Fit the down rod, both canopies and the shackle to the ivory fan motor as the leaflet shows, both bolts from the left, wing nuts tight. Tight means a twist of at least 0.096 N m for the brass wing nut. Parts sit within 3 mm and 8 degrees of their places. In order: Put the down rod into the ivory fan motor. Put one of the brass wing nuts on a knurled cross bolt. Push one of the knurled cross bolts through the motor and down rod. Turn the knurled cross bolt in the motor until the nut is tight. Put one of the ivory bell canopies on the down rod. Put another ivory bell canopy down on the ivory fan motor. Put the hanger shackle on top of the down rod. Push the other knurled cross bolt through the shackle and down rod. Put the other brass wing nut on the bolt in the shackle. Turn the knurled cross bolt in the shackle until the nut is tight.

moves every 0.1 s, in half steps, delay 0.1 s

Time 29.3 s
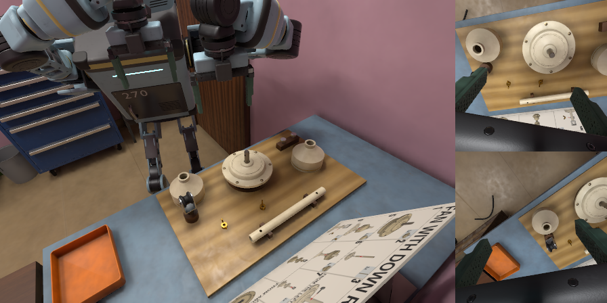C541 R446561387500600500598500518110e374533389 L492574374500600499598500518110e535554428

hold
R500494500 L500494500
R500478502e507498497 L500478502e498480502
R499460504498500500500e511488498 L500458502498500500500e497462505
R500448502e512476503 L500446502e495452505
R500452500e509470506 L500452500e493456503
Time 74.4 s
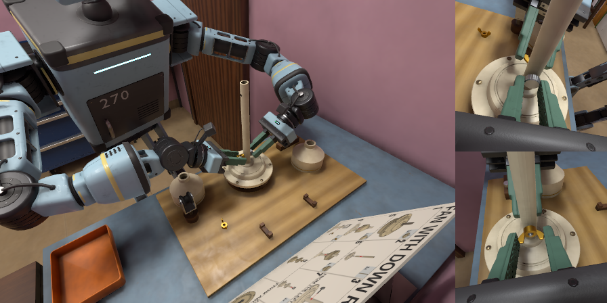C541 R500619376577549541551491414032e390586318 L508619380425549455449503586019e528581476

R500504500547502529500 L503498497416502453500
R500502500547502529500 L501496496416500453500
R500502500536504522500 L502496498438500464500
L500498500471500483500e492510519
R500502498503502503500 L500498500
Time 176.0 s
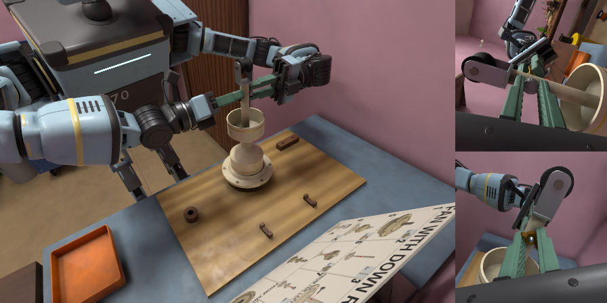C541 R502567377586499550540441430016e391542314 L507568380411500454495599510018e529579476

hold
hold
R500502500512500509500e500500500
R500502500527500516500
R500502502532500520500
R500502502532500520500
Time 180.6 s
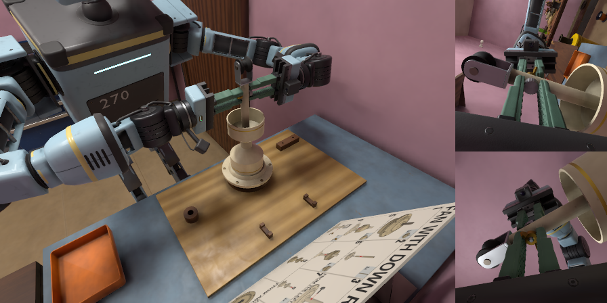C541 R502568376587499549484595529015e387566312 L507568380411500454494599510018e529579476

hold
hold
R500500500
hold
R500500500500500500514 L500500500500500500514
R500500500500500500510 L500500500500500500507
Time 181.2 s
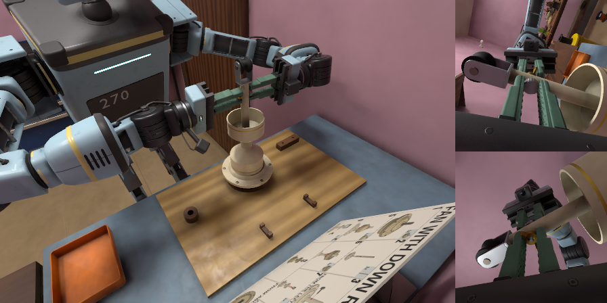C541 R502568377587499550486595526015e387566312 L507568380411500455494599510018e529579476

hold
hold
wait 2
R496500499 L502500502
R491500496 L509500506
R484500490 L521498515500500500506
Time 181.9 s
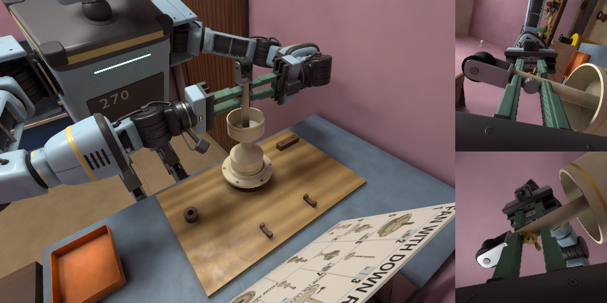C541 R502568377587499550486595526025e387566312 L507568380411500455494599510025e529579476

R475498484 L533496526
R466496476500500500508 L542494540500500500518
R458494466 L547488556
R454494459500500500512 L543488557500500500506
R453492453 L531492544
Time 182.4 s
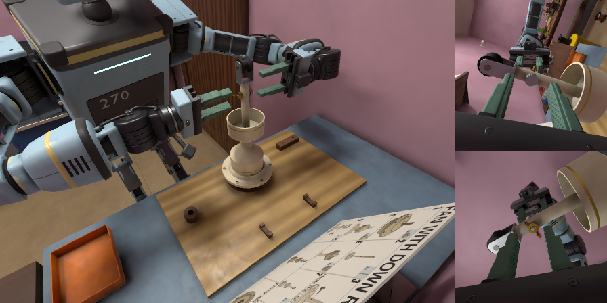C541 R494567371587499549486595527033e378566309 L516566388411500454494599510044e529577481

R461492456500498500505 L517496524e501490515
R472492469 L506498510
R486496482 L502498502
R495498493
hold
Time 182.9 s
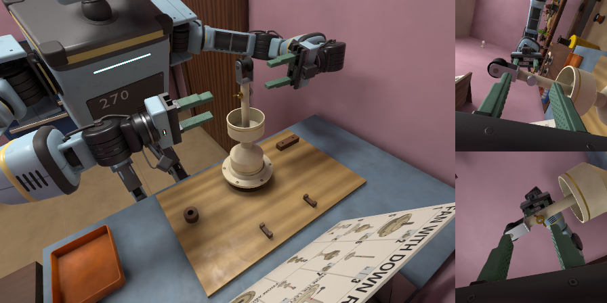C541 R485565362587499550485595526050e366566307 L520565395411500454495599510050e529575485

R500500500
hold
hold
hold
hold
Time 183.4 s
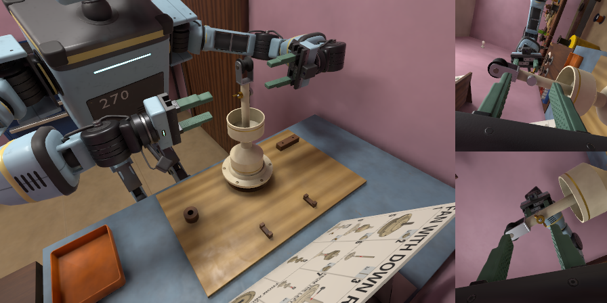C541 R485565361587499550485595526050e365566307 L520565395411500454495599510050e529575485

hold
hold
hold
hold
hold
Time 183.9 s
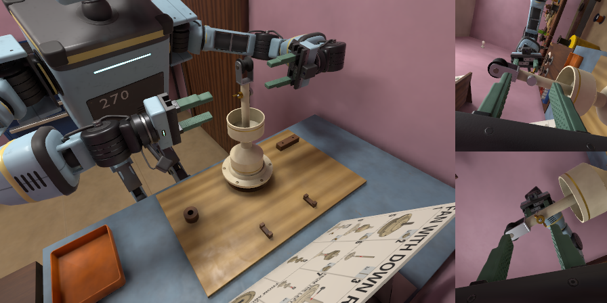C541 R485565361587499550485595526050e365566307 L520565395411500454495599510050e529575485

done
